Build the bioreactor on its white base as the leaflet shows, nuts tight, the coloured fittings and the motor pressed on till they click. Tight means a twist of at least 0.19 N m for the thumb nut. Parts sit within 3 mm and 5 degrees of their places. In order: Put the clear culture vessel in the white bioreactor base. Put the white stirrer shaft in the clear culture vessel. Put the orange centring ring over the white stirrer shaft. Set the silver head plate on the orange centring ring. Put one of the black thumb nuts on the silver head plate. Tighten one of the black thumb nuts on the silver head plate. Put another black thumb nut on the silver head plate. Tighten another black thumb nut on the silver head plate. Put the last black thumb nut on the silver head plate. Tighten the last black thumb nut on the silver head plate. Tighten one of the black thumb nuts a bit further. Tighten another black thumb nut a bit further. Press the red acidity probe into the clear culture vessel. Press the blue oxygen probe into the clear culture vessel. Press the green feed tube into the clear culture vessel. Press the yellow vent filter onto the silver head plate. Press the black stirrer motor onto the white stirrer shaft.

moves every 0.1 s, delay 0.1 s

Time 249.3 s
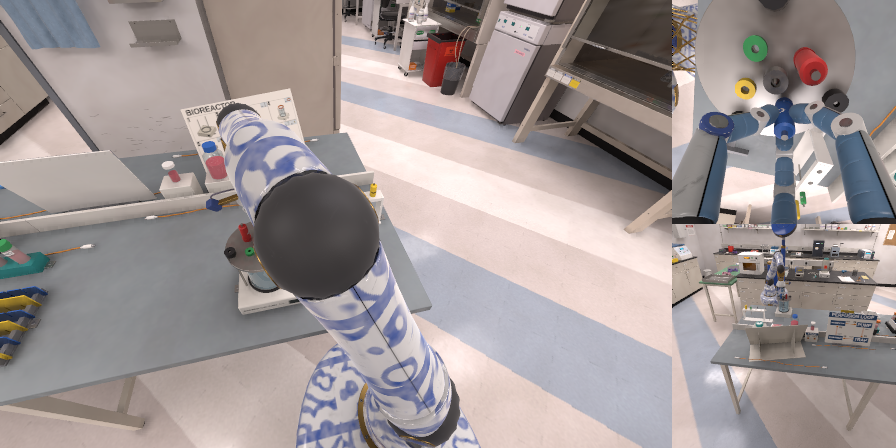C548 R459616357498600500495499600012t500486645i512507646m488507645e497540286 E488548

R500499500
R500497500
R500497500
R500497500
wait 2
R500499500
hold
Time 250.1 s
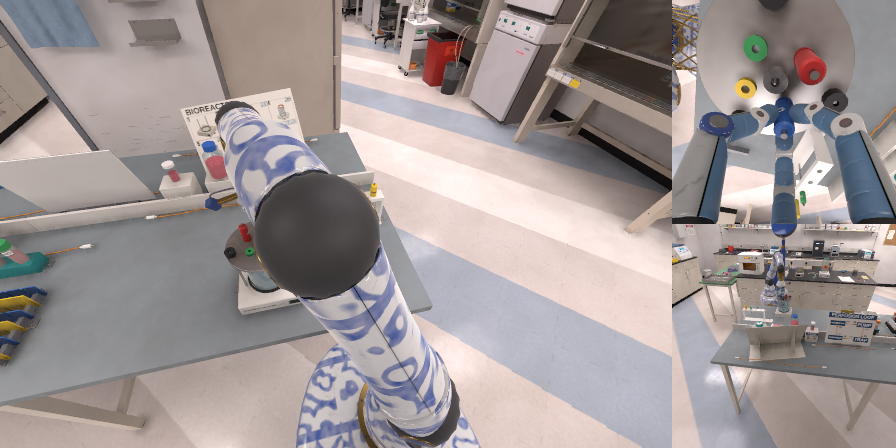C548 R459616357499600500494500600012t500486646i512507646m488507646e497539285 E488548

hold
hold
R500500500
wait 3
R500498500t500516491i479488486m521488486
R500497500500499500500t500505498i493496497m506496497
Rt500499500i501500500m499500500
R500495500500499500500t500499500i501501500m499501500
R500484500500500500500t500499499i501501499m499501499
R502473502500501500500t500498499i501501499m499501499
